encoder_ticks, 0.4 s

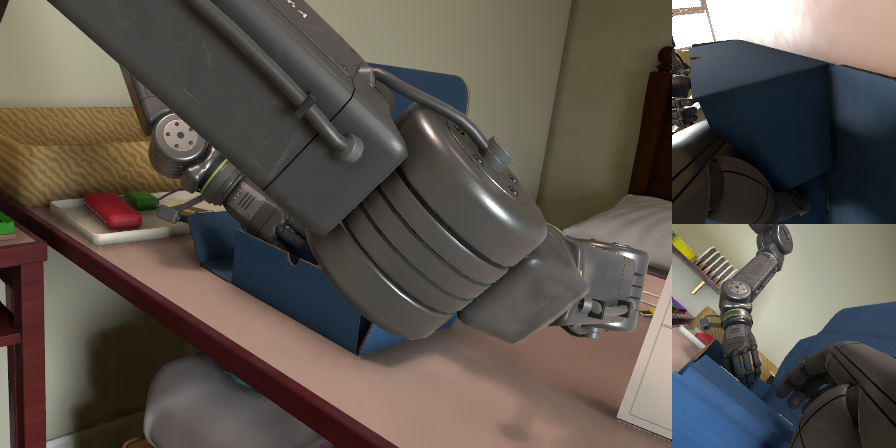R joints 41 35 -52 59 140 -71 -104, 524 -128 878, 3 70 -72, 3 72 70, 47, tips 13 9 105, 18 69 105, 4 68 105, -10 69 102, -23 71 92. L joints 90 31 -146 103 138 34 -111, 525 106 834, 81 2 -59, 5 99 11, 0, tips 17 -35 105, 24 -45 105, 4 -43 103, -10 -40 101, -23 -41 92. Torso joints 762. Base. Camera -1 -614 1124, 61 74 -27, 79 -61 10
2510,2450,1458,2720,3643,1243,867,47,13,9,105,18,69,105,4,68,105,-10,69,102,-23,71,92,3074,2406,390,3220,3619,2432,781,0,17,-35,105,24,-45,105,4,-43,103,-10,-40,101,-23,-41,92,762,0,0,2048

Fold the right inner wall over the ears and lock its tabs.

2621,2454,1324,2832,3437,1325,1059,35,12,10,105,18,69,105,3,69,105,-10,69,102,-23,71,92,3056,2410,397,3206,3587,2437,787,0,17,-67,87,16,-31,98,4,-38,101,-9,-38,100,-23,-41,92,761,0,0,2048
